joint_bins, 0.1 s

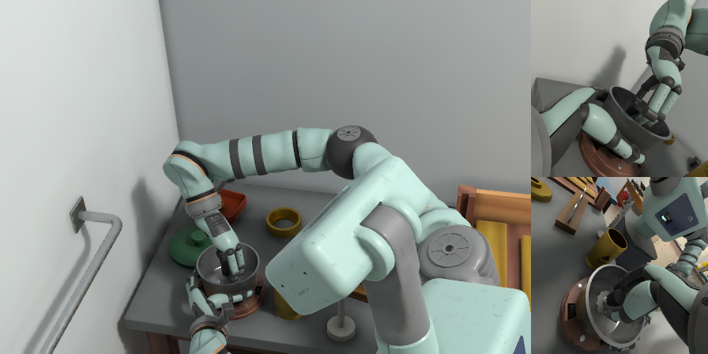R joints 93 61 -79 71 -97 126 14, 533 -262 69, 0 0 -100, -87 48 0, 29, tips 13 18 104, 18 60 105, 4 60 105. L joints 62 7 -57 77 2 -20 135, 530 -247 49, -8 -98 -17, -100 8 0, 81, tips 12 12 102, 17 -100 98, 3 -97 101. Torso joints 144. Base. Camera -81 553 1072, 42 -66 -62, -86 -50 -5

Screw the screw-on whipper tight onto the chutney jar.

140 122 110 128 117 138 88 92 128 128 128 128 128 128 128 128 128 128 128 128 128 128 128 128 255 128 128 128 128 128 128 128 128 128 128 128 128 128
